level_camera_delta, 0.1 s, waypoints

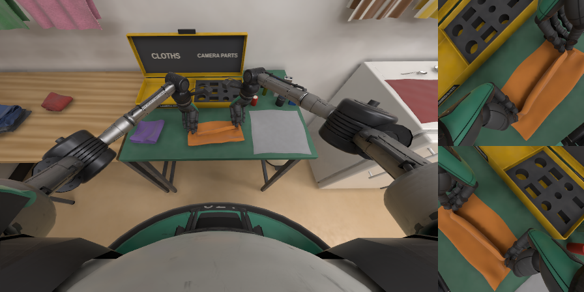R 76 533 424, 1 79 -61, -35 58 74, 0, tips 14 39 124, 20 50 125, 5 49 125, -13 47 122, -28 49 109. L -113 534 390, 0 79 -61, -12 -60 -79, 0, tips 14 -35 126, 21 -47 125, 2 -46 125, -13 -47 122, -27 -49 109. Base. Head 0 57. Camera 567, 0 87 50, 100 0 0

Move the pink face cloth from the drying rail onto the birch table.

R500503501500500500500t504528487i499483492m500494497r500501500l500501500 L500502501500500500500t505466485i498515492m503508496r500500500l500500500 B500499500 E499500
